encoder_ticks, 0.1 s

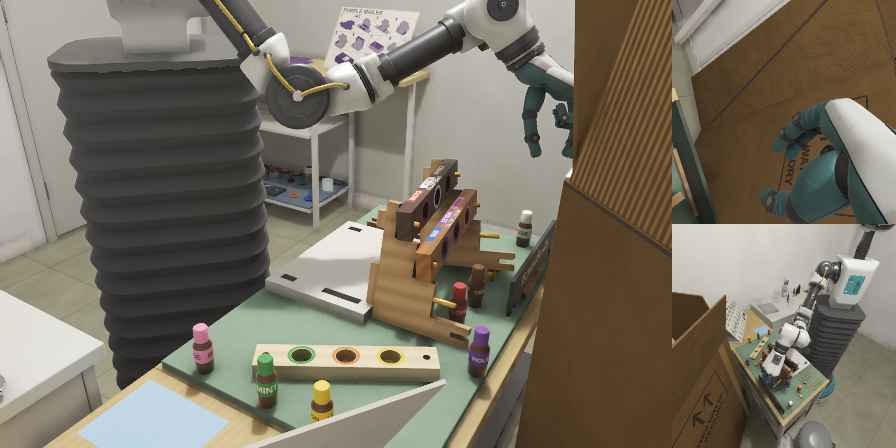R joints 28 18 88 -1 -82 1, 553 -414 241, -7 -27 -96, 99 -17 -2, 36, tips 14 21 125, 23 72 126, 7 72 126, -10 40 66, -21 39 60. Torso joints 450. Base. Camera 54 -1149 513, 19 88 -43, 98 -22 0
2368,2251,3052,2036,1116,2054,36,14,21,125,23,72,126,7,72,126,-10,40,66,-21,39,60,450,0,0,2048

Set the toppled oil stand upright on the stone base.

2370,2245,3054,2027,1114,2053,36,15,21,125,23,72,126,7,72,126,-10,40,66,-21,39,60,450,3,11,2039
